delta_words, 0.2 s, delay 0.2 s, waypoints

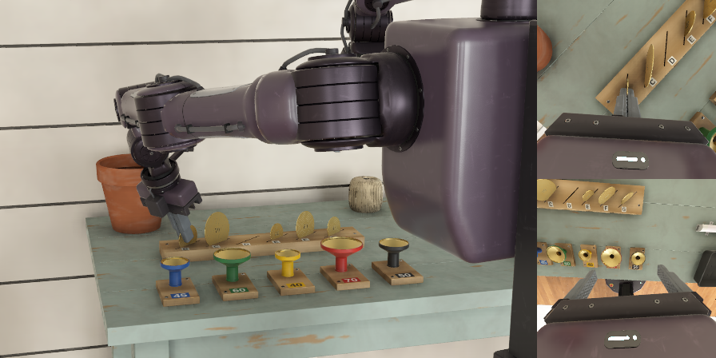R 171 310 1539, 0 100 0, 92 0 38, 110. L -156 499 1604, 26 90 34, 79 0 -61, 0. Camera 544, 0 24 97, 100 0 0

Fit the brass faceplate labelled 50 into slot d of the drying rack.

R right 0 tipaway 0 L right 1 up 17 away 1 tipaway 0 close 1
